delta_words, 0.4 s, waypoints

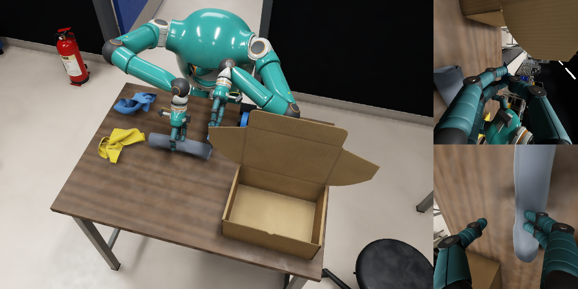R -149 1102 828, -10 93 -35, 23 36 90, 63, tips 0 -41 146, 12 38 146, -12 38 146. L -5 991 832, -24 38 -89, -15 -92 -35, 0, tips 0 2 145, 12 -6 147, -12 -2 146. Base. Camera 1184, 1 80 60, 100 -1 0

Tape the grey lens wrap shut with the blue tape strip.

R left 6 down 5 near 23 tipaway 0 open 3t500499500i500503501m500503500 L right 0t500487493i500513494m500509496 B500500500
